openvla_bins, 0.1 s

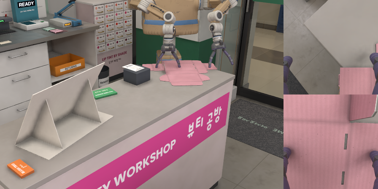R 171 -188 2245, 0 97 25, -100 2 -6, 126, tips 0 -75 146, 0 75 147. L 506 -194 2194, 14 99 -1, -99 13 -8, 126, tips 0 74 146, 0 -74 147. Base. Camera 775, 0 -91 -41

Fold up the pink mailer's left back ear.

128 128 128 128 128 128 239 128 128 128 128 128 128 128 133 130 128 128 128 255 128 128 128 128 128 128 128 128 128
